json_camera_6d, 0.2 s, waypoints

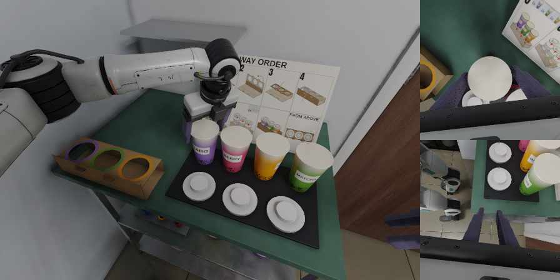R 346 170 353, -45 48 75, 42 -63 66, 30. L -20 -24 586, -16 49 86, 87 -34 36, 103. Base. Head 14 43. Camera 509, 0 -73 -69
{"right": {"position": [0.346, 0.170, 0.353], "rotation": [-0.787, -0.612, -0.082, 0.420, -0.627, 0.656], "gripper": 0.030}, "left": {"position": [-0.020, -0.024, 0.586], "rotation": [-0.469, -0.803, 0.368, 0.868, -0.341, 0.362], "gripper": 0.103}, "base": [0.000, 0.000, 0.000], "head": [0.237, 0.759]}

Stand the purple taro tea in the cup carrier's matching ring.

{"right": {"position": [0.345, 0.169, 0.353], "rotation": [-0.783, -0.616, -0.086, 0.420, -0.625, 0.658], "gripper": 0.030}, "left": {"position": [-0.021, -0.022, 0.591], "rotation": [-0.468, -0.803, 0.369, 0.869, -0.342, 0.358], "gripper": 0.103}, "base": [0.000, 0.000, 0.001], "head": [0.235, 0.758]}
